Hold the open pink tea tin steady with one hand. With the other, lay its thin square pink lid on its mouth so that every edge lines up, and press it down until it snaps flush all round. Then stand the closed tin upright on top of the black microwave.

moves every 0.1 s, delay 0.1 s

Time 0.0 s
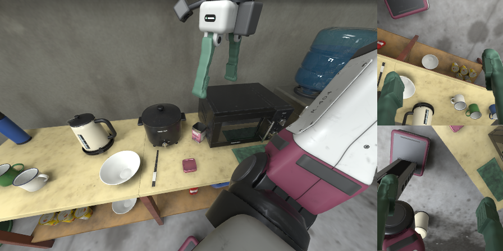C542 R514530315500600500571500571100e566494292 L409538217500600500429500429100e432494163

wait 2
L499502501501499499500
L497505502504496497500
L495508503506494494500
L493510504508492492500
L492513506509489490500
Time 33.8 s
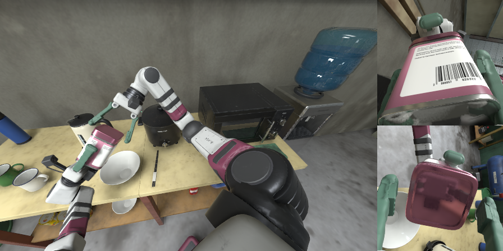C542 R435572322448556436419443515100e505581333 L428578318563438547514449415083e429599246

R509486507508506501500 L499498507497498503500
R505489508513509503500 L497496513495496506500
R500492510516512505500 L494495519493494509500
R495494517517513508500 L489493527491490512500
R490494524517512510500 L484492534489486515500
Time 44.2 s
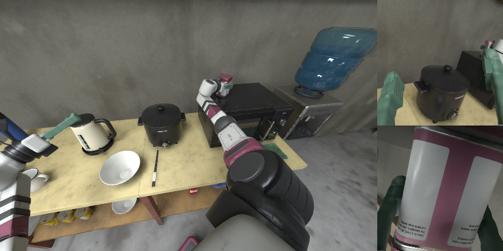C542 R555581438559526576421500561080e535580338 L400567337543489590577452458100e411589242

hold
hold
hold
hold
hold
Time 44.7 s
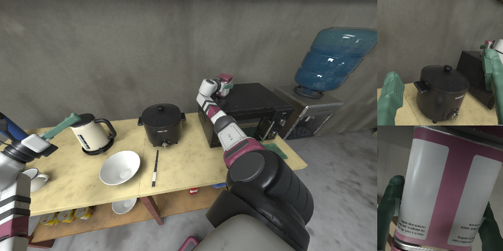C542 R555581438559526576421500561093e534580338 L400567337543489590577452458100e411589242

hold
hold
R499500499
R496498493
R491496487
R486493481
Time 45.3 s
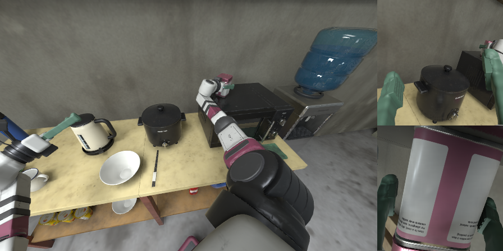C542 R554581436559526576421500561100e536583337 L400567337543489590577452458100e411589242

R483492477
R481491474
R479490473
R478486471
R478483470
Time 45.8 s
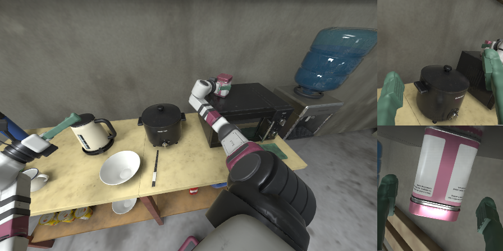C542 R545576424559526577421499561100e539588334 L400567337543489590577452457100e411589242

R479484472
R482486476
R487489483
R492493489
R496497495
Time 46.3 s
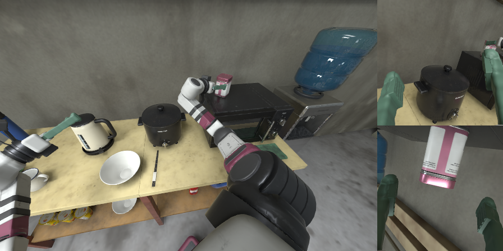C542 R535569411559526577421500561100e535591333 L400567337543489590577452457100e411589242

hold
R500499500
hold
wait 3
R500501500
hold
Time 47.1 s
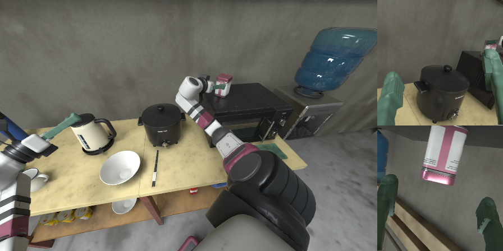C542 R533568409559526576421500561100e533591333 L400567337543489590577452457100e411589242

R500500500
hold
hold
hold
hold
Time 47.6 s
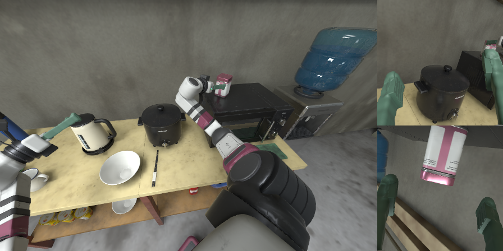C542 R533568409559526576421500561100e533591333 L400567337543489590577452458100e411589242

hold
hold
hold
hold
hold
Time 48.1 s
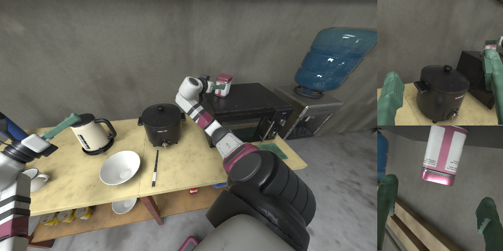C542 R533568409559526576421500561100e533591333 L400567337543489590577452458100e411589242

done
